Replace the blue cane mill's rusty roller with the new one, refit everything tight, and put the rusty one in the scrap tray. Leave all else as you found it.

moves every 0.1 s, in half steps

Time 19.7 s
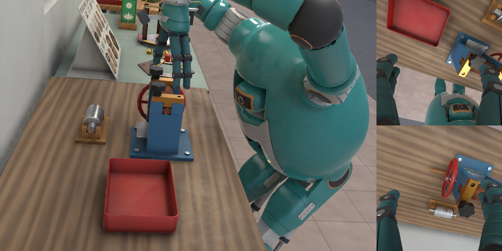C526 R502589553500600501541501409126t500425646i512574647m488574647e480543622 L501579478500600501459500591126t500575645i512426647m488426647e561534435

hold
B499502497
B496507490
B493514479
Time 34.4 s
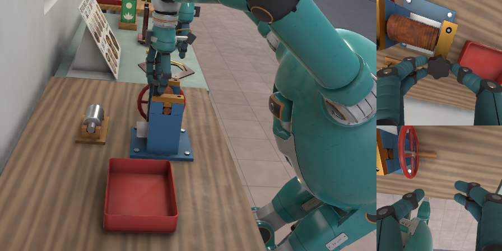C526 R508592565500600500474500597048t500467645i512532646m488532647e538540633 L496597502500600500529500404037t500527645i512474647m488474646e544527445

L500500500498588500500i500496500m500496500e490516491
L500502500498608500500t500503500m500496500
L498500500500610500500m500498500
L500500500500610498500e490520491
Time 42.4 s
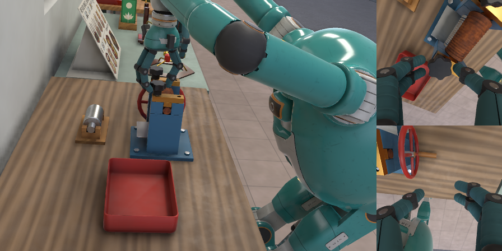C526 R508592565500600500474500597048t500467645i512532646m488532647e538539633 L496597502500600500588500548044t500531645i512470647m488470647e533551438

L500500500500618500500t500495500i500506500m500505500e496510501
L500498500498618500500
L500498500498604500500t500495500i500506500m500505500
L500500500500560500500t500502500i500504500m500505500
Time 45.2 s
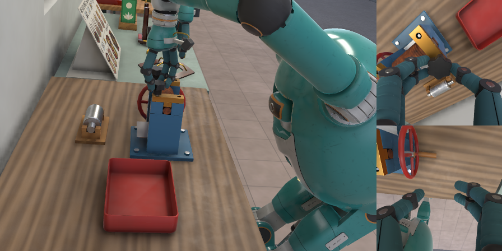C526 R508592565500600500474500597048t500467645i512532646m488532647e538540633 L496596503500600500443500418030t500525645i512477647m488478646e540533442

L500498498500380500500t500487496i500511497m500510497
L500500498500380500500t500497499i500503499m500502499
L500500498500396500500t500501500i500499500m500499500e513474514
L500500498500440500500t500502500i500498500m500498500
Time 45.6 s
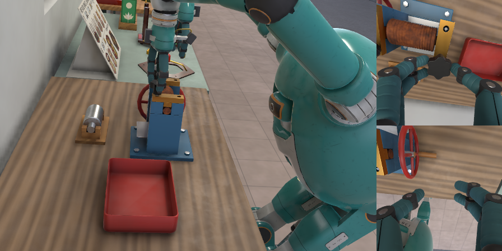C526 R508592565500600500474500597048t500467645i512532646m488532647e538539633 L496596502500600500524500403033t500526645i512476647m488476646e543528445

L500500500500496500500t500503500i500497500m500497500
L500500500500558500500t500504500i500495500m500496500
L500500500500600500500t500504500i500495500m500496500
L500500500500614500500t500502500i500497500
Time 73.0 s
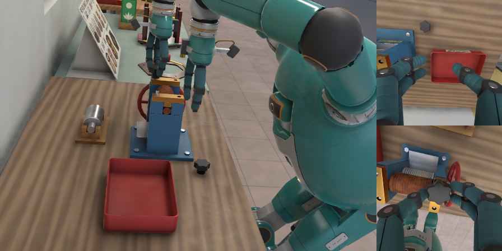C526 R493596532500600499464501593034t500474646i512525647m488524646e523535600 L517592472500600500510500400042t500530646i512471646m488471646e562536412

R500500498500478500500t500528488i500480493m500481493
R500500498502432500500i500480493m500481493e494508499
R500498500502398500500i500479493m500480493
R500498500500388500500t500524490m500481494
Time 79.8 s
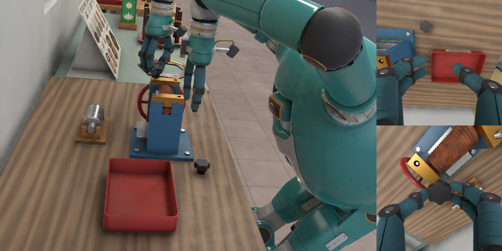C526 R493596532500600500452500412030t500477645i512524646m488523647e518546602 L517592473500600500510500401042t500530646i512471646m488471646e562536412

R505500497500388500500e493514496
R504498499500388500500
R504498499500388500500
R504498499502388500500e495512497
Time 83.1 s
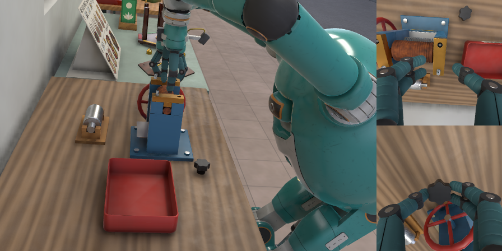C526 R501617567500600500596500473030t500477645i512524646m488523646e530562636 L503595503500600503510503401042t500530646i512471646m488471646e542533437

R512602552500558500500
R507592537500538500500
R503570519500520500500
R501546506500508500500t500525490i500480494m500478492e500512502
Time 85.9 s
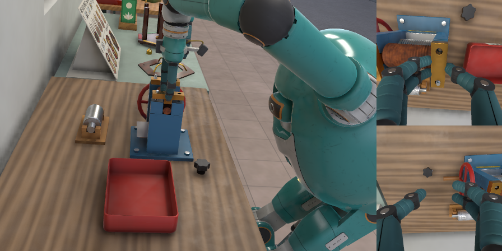C526 R508592565499600500510500401042t500470645i512529647m488529647e532550634 L503601503500600503510503401018t500516645i512482646m488482646e541536437

R500498498500502500500 L500462502t500470483m500525488
L500460500i500524489
L500470500
hold
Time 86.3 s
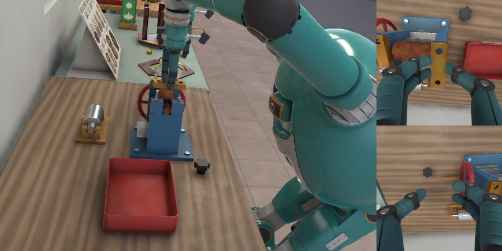C526 R508592565499600500510500400042t500470645i512529647m488529647e532550633 L503595503500600503510503401018t500516645i512482646m488482646e542533437

hold
R498500500 L502498499
R497498487 L507496487500504500500
R494492468 L515498473500508500500
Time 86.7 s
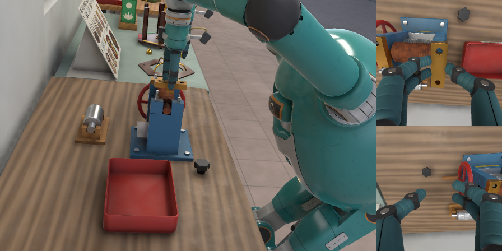C526 R508591563500600500510500400042t500470645i512529647m488529647e531550632 L504594501500600503508503400018t500516645i512482646m488482646e543533436

R486486439498500500500 L529516449500512500500
R480482415496500499500e460486428 L542536428500518500500
R478486398496500499500e460480412 L548552415500524498500
R477494393 L550562411500530498500
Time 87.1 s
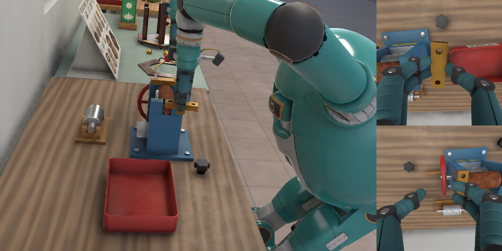C526 R503588547500600498510498400042t500470645i512529647m488529647e523547618 L511601488501600503496503400018t500516645i512482646m488482646e550537422

R480514413498500501500 L550570413500534498500
R486532439 L547574419500536498500e556538431
R493538469498500500500 L543580426500534500500
R498534491 L541586432500528500500
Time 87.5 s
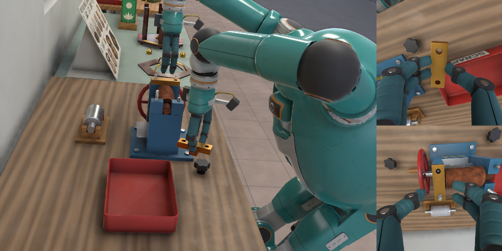C526 R500594533501600498510498401042t500470645i512529647m488529647e517549605 L521618469502600504470504405018t500516645i512482646m488482646e562547406

R500520500 L534588445500520498500
L525586459500514498500
L512568476500508500500
R500500500 L504548491
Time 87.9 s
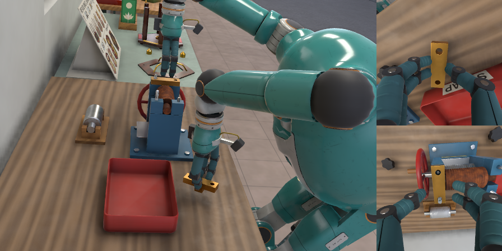C526 R500596533500600497510497401042t500470645i512529647m488529647e517550606 L527637460503600504459505409018t500516645i512482646m488482646e567555400

L500530498
L500520500500500500500t500477489i500519493m500520492
L500510500t500492497i500507498m500507498
Lt500501500i500499500m500499500
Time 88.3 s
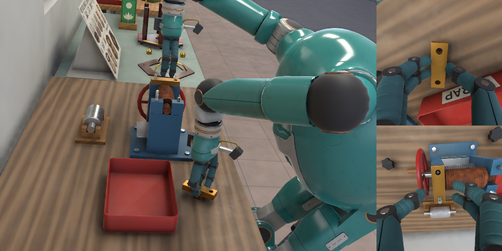C526 R500596533500600497510497401042t500470645i512529647m488529647e517550606 L527641460503600504459505409018t500517645i512482646m488482646e566557400

L500502500t500502500i500498500m500498500
Lt500503500i500497500m500497500
Lt500503500i500496500m500496500
Lt500510500i500492500m500492500
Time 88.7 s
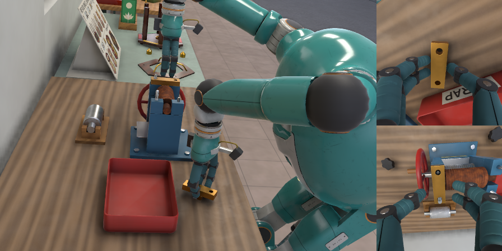C526 R500596533501600497510497401042t500470645i512529647m488529647e517550606 L527641460503600504459505409027t500521645i512477646m488478647e566557400

Lt500508500i500494500m500494500
Lt500506500
hold
R498510500 L500494500m500499500e501490502
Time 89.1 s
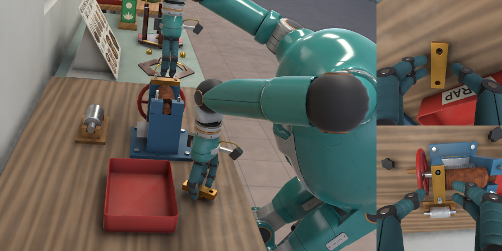C526 R500596533500600497510497401042t500470645i512529647m488529647e517550606 L527641460503600504459505409039t500529645i512472646m488473647e566557400

R498522500498498500500 L500486500
R498528500 L500470502500502500500
R498528501t500502500i500497500m500497500 L500452502500504500500t500503500i500497500m500497500
R500524500t500510500i500489500m500489500 L497424505500520502500t500511500i500489500m500489500
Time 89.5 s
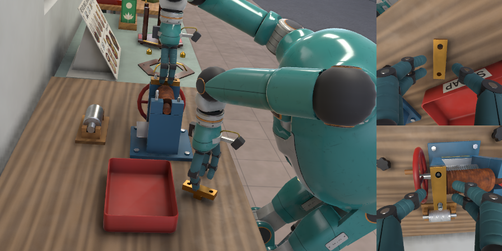C526 R500602533501600496511496401040t500471645i512528647m488527647e516553607 L527633460503600504456505410043t500530645i512471646m488471647e568554400

R500516500t500511500i500488500m500487500 L491398512500542502500t500513500i500487500m500487500
R500508500t500511501i500487500m500488500 L482382522500568502500m500490500
Rt500504500i500494499m500494499 L475380533497590503500e478456530
Rt500503499i500497499 L470386540497594503500e468454539
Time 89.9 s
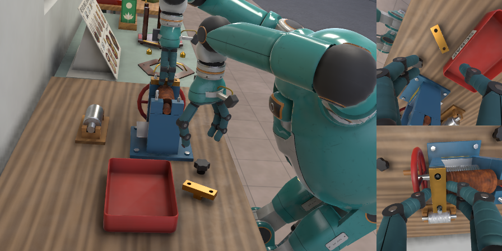C526 R500603532501600496511496401021t500480646i512518647m488518647e516554607 L523607465501600502415502447065t500542645i512460646m488460647e567547403

Rt500515493i500489495m500488495 L466394545497590503500
R500498502t500526487i500480491m500479491 L472422538498568501500
R500490502t500531483i500475489m500475488 L481448526498544501500
R500476500 L490476514498522500500
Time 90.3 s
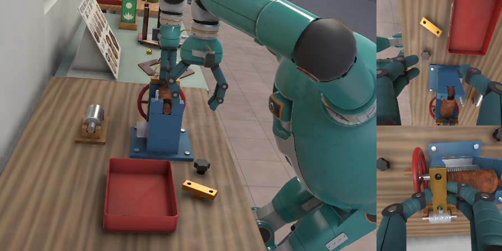C526 R499603533501600496511496401018t500482645i512517646m488517646e516554607 L517592473500600500401500489066t500542645i512459646m488459647e560540411

R500464500500500502500i500475489m500474488e507478498 L497492505
R502460500e507476496
R502462500e505482495
R500474500e503490497
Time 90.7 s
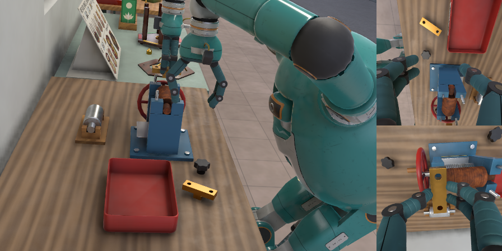C526 R500595533500600496511496401018t500482644i512517646m488517646e517550606 L517592473501600499400501490066t500542645i512459646m488459647e559540412

Re501494496
hold
hold
R505486505500498500500 L494500517
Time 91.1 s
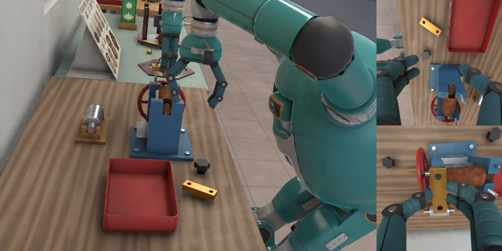C526 R500594533500600496511496401018t500482644i512517646m488517646e517550606 L517592473501600499401500490066t500542645i512459646m488459647e559540412

R515472516500494500500 L484498539
R531460541500490500500 L472498571
R546460563500486500500 L464498596e440478576
R559480578500482500500 L460502614e436478593
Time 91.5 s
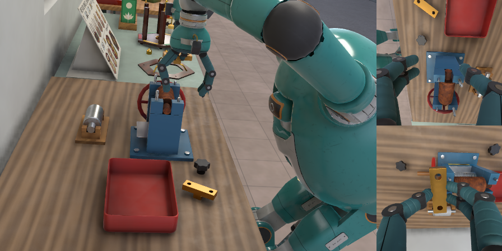C526 R508587543500600496520496402018t500482644i512517646m488517646e521547613 L511591490501600499401501490066t500542645i512459646m488459647e550537423

R566510584500478498500 L458508620500500502500e436488602
R560548576500472498500 L457522617e440502603
R549578561500468498500 L460536605e448512596
R536600546500470498500 L472554573e462522565
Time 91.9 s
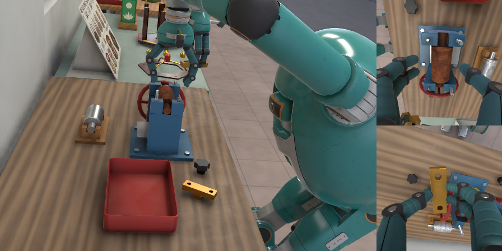C526 R520599558502600496540496408018t500482644i512517646m488517646e529552631 L503597515501600499400501490066t500542645i512459646m488459647e537536446

R525608533500472500500 L484566539e473528533
R518614521500476500500 L495566513e484526508
R511614515500480500500 L498554501t500496500i500504500m500504500
R506608510500484500500e497540512 L500538498t500488500i500512500m500512500
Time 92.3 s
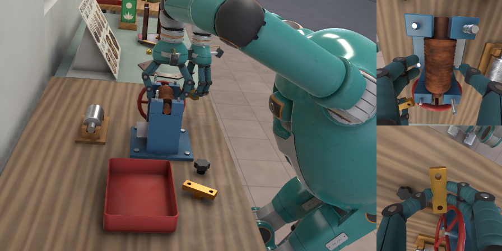C526 R524625562502600497555496417018t500482644i512517646m488517646e531562638 L501611518500600499400500490062t500540645i512461646m488461647e532542451

R505596505500490500500 L500524498t500488500i500512500m500512500
R504572501500494500500 L500510498t500488500i500512500m500512500
R502550500 L500502500t500497499i500502499m500502499
R498530500 Lt500486496i500510498m500510497
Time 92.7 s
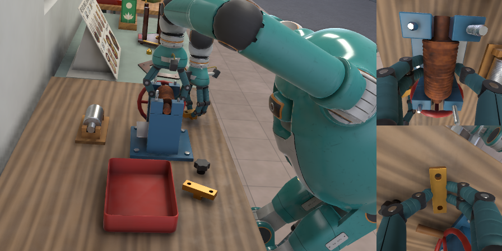C526 R524639563503600497559496419018t500482644i512517646m488517646e530570638 L501613518500600499400500490046t500532646i512469647m488469647e532543450

R498518500t500523489i500481492m500480492 Lt500474490i500520494m500520494
R500510500t500508497i500493498m500493498 Lt500468487i500525492m500525492
Rt500499500i500501500m500501500 Lt500470488
Rt500498500i500502500m500502500 Lt500468488i500527492m500527492
Rt500498500i500503500m500503500
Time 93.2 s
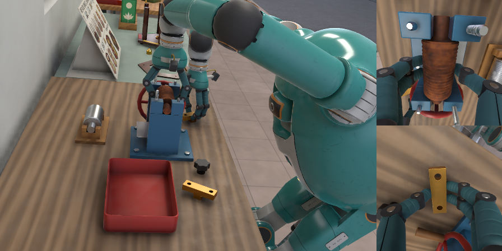C526 R524641563502600496559496419022t500480645i512518647m488518647e530571638 L501613518500600499401500490043t500529645i512470646m488470646e531543450

Rt500497500i500504500m500504500
R500502500t500491500i500509500m500509500
Rt500492500
Rt500495501
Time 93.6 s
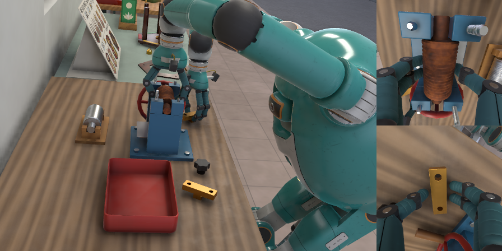C526 R524641563503600497558496419033t500474645i512524647m488524647e529571638 L501613518500600499400500490042t500530645i512470646m488470646e531543450

L500496500
hold
hold
R500492500 L500490500
R500482500 L500484500
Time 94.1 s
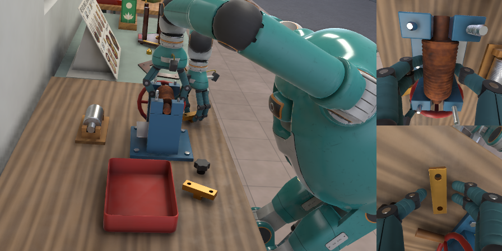C526 R524641563503600497558496419040t500471646i512528647m488528647e529571638 L501613518501600499400500490043t500530645i512470646m488470647e531543450

R500472502 L500472500
R494462507500498500500t500496500i500504500m500504500 L500458502
R472452524500494500500t500488500i500512500m500512500 L501442502
R443446540500488500500t500488500i500512500m500512500 L502434500
